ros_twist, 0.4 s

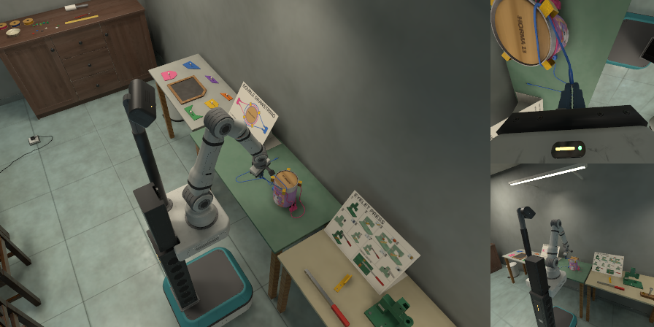R 441 57 245, 14 15 -98, -95 -25 -18, 3. Base. Camera -224 -936 1718, 33 57 -76, 86 -52 -2

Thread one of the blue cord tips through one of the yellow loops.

twist: {linear: {x: -0.030, y: 0.115, z: 0.101}, angular: {x: -0.22, y: 0.34, z: -0.86}}
gripper: {position: 0.000}
cmd_vel: {linear: {x: 0.000, y: 0.000}, angular: {z: 0.000}}
